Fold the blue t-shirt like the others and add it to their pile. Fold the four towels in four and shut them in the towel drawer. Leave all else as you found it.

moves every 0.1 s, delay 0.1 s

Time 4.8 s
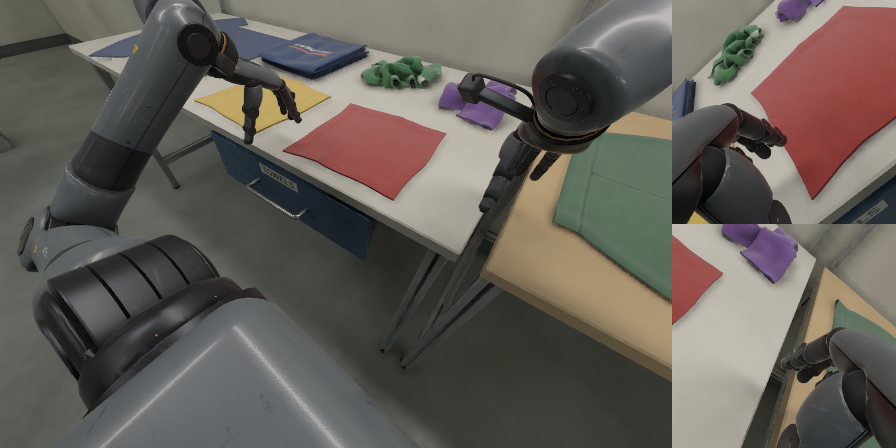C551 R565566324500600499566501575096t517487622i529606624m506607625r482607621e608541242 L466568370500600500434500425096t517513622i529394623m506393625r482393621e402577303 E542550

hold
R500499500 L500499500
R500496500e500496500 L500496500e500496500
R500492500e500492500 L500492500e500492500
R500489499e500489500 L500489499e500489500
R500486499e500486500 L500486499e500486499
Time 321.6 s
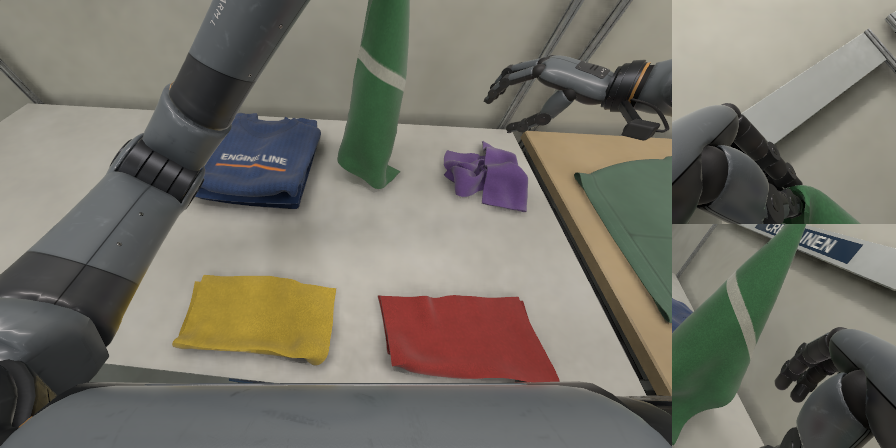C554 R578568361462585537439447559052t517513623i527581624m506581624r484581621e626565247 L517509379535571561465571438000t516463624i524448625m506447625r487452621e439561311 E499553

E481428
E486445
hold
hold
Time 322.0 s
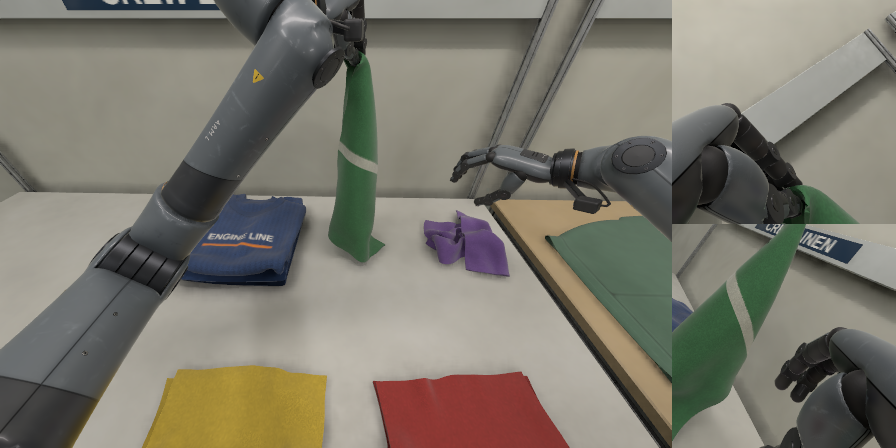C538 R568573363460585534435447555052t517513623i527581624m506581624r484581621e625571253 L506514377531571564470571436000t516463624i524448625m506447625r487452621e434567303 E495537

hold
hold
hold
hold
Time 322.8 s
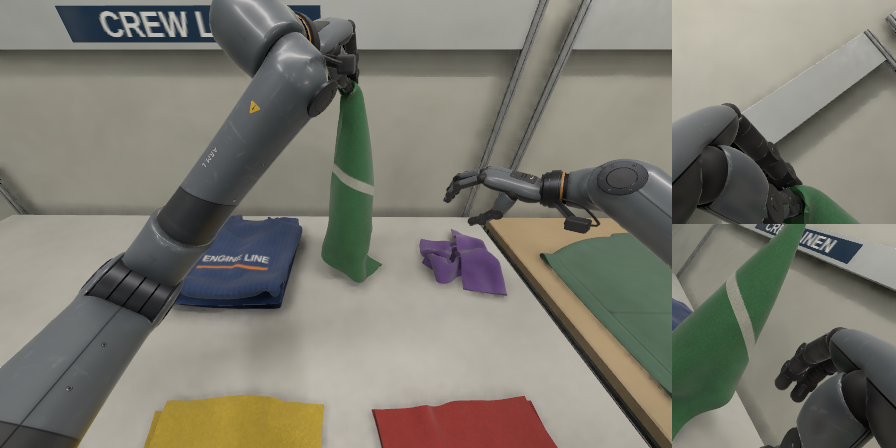C537 R568574364460585534435447555052t517513623i527581624m506581624r484581621e625572253 L505515376530571564470571436000t516463624i524448625m506447625r487452621e433568302 E495536

hold
hold
hold
hold
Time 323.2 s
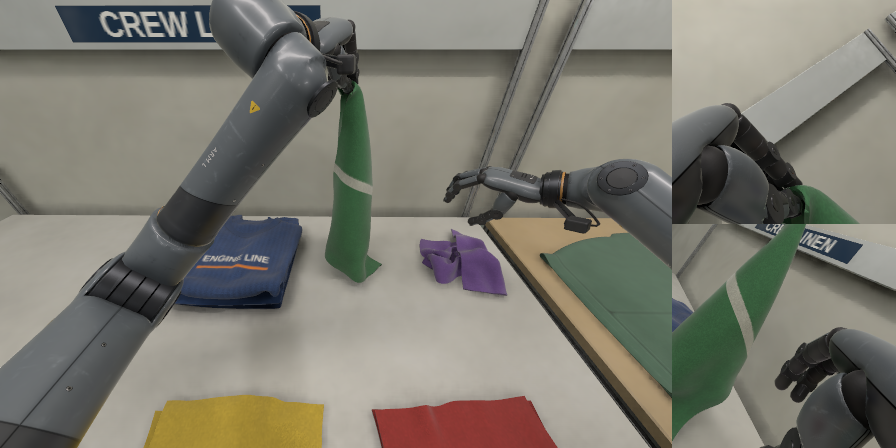C537 R568574364460585534435447555052t517513623i527581624m506581624r484581621e625572253 L505515376530571564470571436000t516463624i524448625m506447625r487452621e433568302 E495536

hold
hold
hold
hold
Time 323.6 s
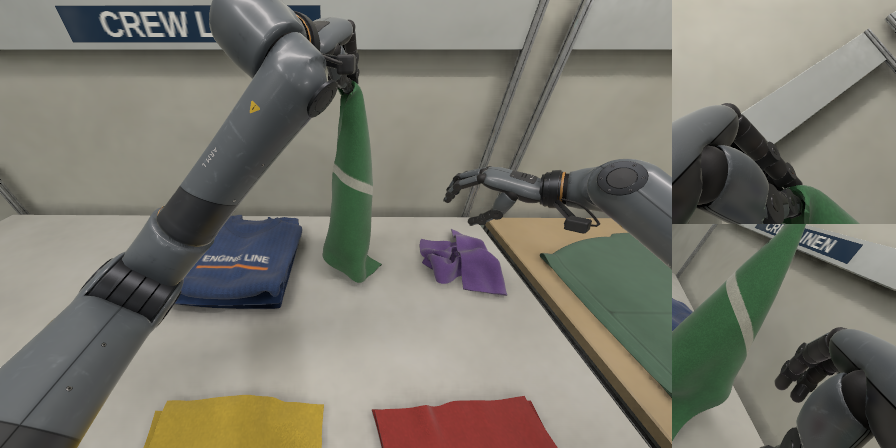C537 R568574364460585534435447555052t517513623i527581624m506581624r484581621e625572253 L505515376530571564470571436000t516463624i524448625m506447625r487452621e433568302 E495536

hold
hold
hold
hold
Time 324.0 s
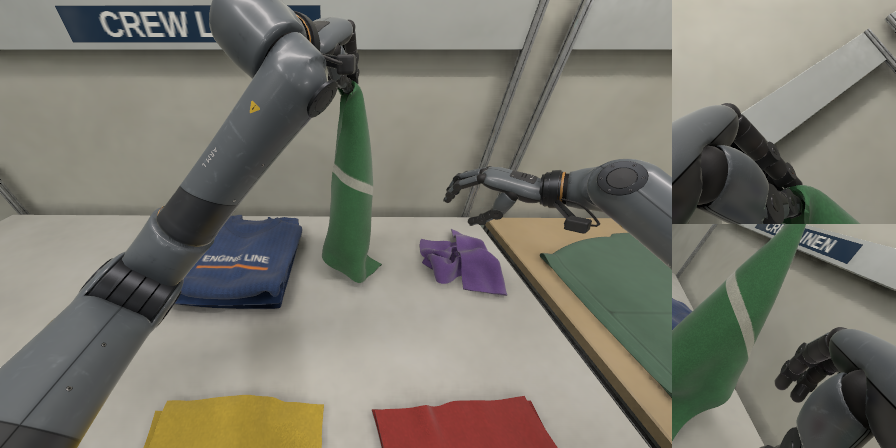C537 R568574364460585534435447555052t517513623i527581624m506581624r484581621e625572253 L505515376530571564470571436000t516463624i524448625m506447625r487452621e433568302 E495536

hold
hold
hold
hold
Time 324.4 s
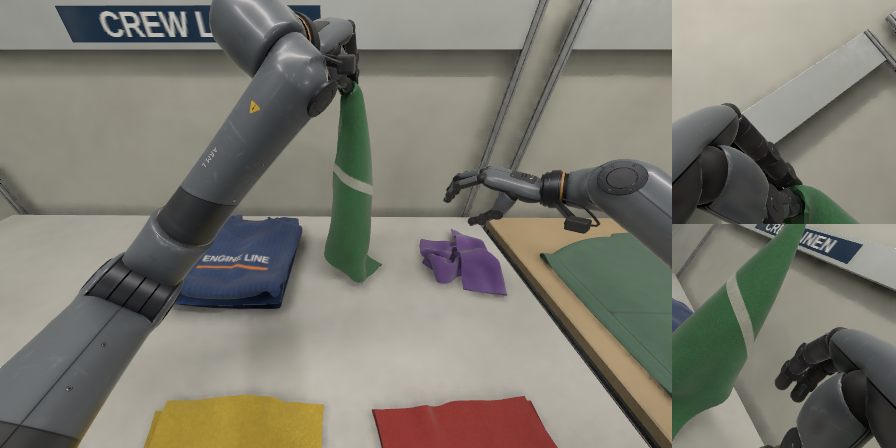C537 R568574364460585534435447555052t517513623i527581624m506581624r484581621e625572253 L505515376530571564470571436000t516463624i524448625m506447625r487452621e433568302 E495536

hold
hold
hold
hold
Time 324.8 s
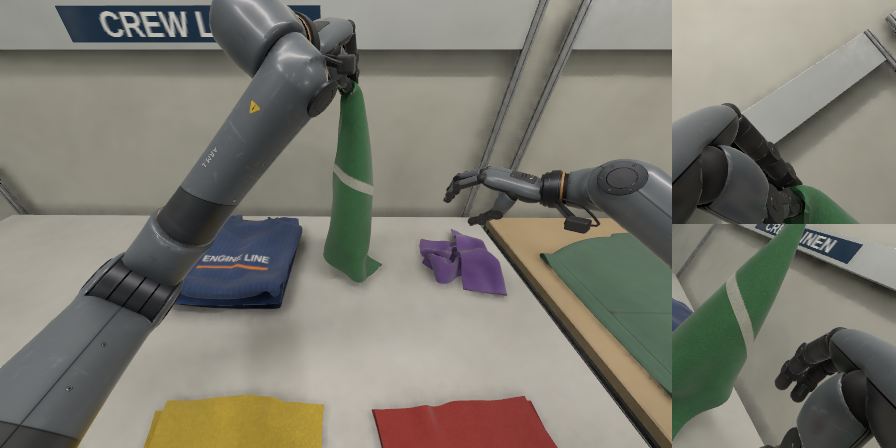C537 R568574364460585534435447555052t517513623i527581624m506581624r484581621e625572253 L505515376530571564470571436000t516463624i524448625m506447625r487452621e433568302 E495536

hold
hold
hold
hold
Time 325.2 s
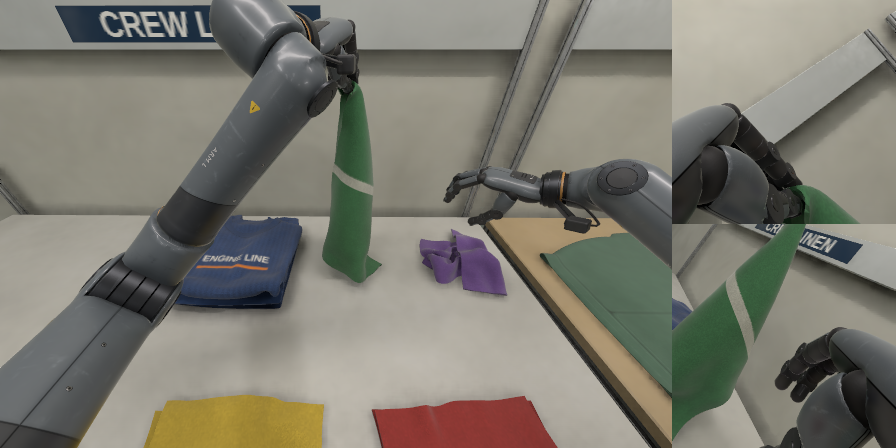C537 R568574364460585534435447555052t517513623i527581624m506581624r484581621e625572253 L505515376530571564470571436000t516463624i524448625m506447625r487452621e433568302 E495536

hold
hold
hold
hold
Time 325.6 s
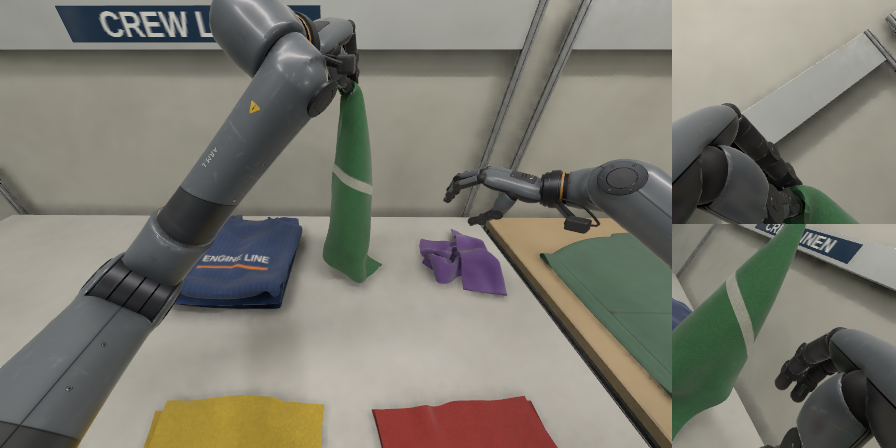C537 R568574364460585534435447555052t517513623i527581624m506581624r484581621e625572253 L505515376530571564470571436000t516463624i524448625m506447625r487452621e433568302 E495536

hold
hold
hold
hold
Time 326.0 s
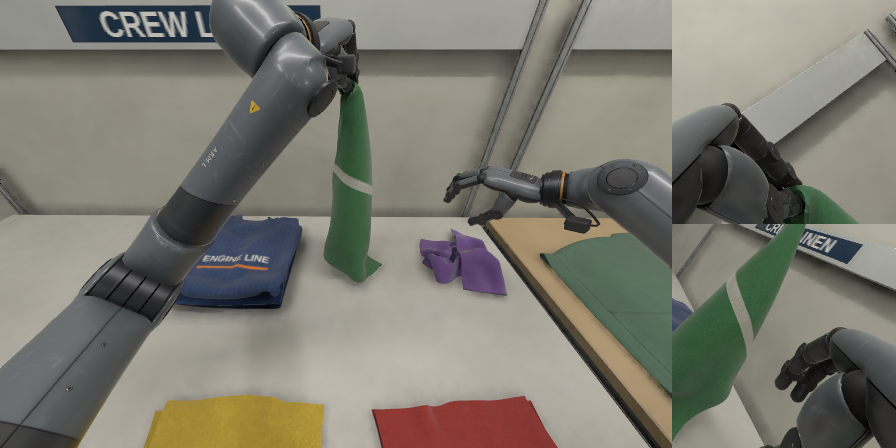C537 R568574364460585534435447555052t517513623i527581624m506581624r484581621e625572253 L505515376530571564470571436000t516463624i524448625m506447625r487452621e433568302 E495536

hold
L499499499500499498500
L499498499500498496500
L500498498499497494500
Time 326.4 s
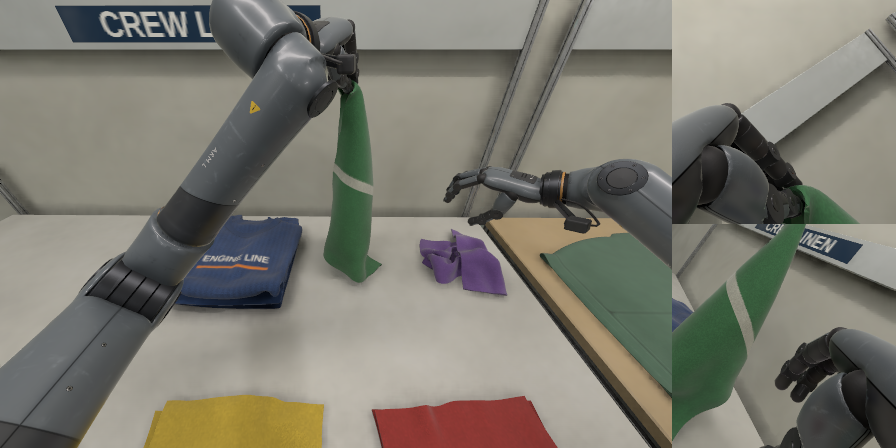C537 R568574364460585534435447555052t517513623i527581624m506581624r484581621e625572253 L505515376531570564472571435000t516463624i524448625m506447625r487452621e434568302 E495536

L500497498499495492500
L499496498499494490500
L499496497499494489500
L500496497500494489500
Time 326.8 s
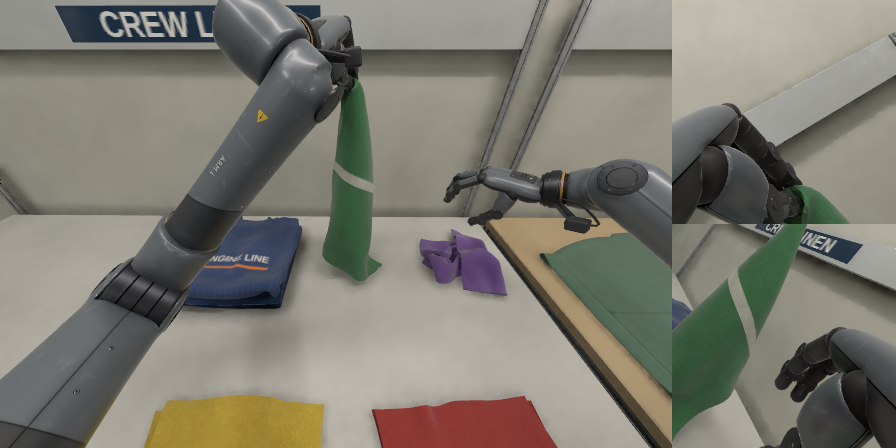C537 R568574364460585534435447555052t517513623i527581624m506581624r484581621e625572253 L505513376535567565487573433000t516463624i524448625m506447625r487452621e437571302 E495536

L500496497500493489500
L500496498499493489500
L499496498499494489500
L499497497499494489500
